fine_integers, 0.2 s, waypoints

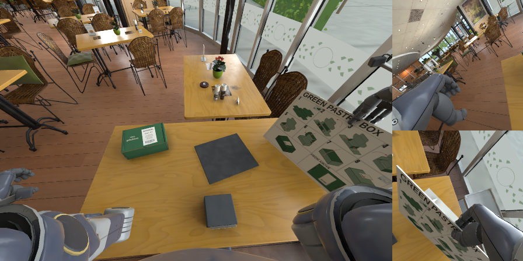R 412 -607 333, -25 34 -91, 55 -72 -42, 0, tips 16 39 124, 21 53 126, 4 51 124, -13 48 121, -27 49 110. L 278 567 224, 31 22 -93, -76 -52 -38, 41, tips 15 -19 124, 21 -75 125, 4 -75 125, -13 -76 122, -28 -77 109. Base. Head -3 52. Camera 108 -5 696, 62 -3 -78, -5 -100 0
41158,-60716,33329,-25798,-8697,1889,0,1588,3908,12431,2056,5269,12602,387,5107,12440,-1270,4800,12138,-2724,4942,10951,27823,56677,22403,-24640,12954,-2489,4137,1504,-1875,12447,2087,-7510,12545,371,-7515,12502,-1283,-7572,12188,-2754,-7744,10933,0,0,0,-508,8998

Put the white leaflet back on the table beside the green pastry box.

41177,-60704,35132,-25778,-8693,1911,0,1742,5845,11651,1999,4023,12090,419,4754,12259,-1217,4568,12028,-2704,5024,10947,27787,56681,22386,-24658,12958,-2504,4142,1514,-1862,12448,2084,-7471,12542,363,-7491,12495,-1280,-7530,12184,-2751,-7762,10932,2,0,-1,-495,8994
